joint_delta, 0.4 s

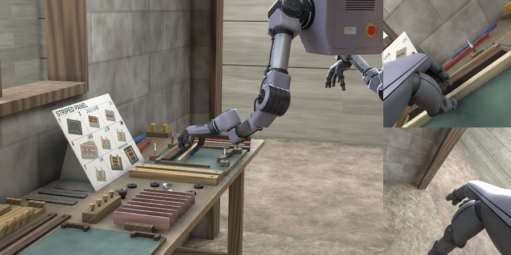R joints 6 20 122 17 -90 10, 479 -340 237, 0 0 -100, 100 0 0, 96, tips 15 -12 123, 26 105 124, 5 106 125, -16 106 122, -40 102 103. L joints -32 21 94 -57 -45 102, 308 484 44, 27 31 -91, -59 -69 -41, 25, tips 15 -27 124, 22 -68 126, 5 -66 125, -12 -41 60, -27 -39 53. Torso joints 582. Base. Camera -1779 1346 597, 90 -38 -20, -39 -92 1

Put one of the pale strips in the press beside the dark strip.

Rt500500500i500500500r500500500 L529528470527509501507t501504500i500497500m500496500r500501506l500501506 B500500500
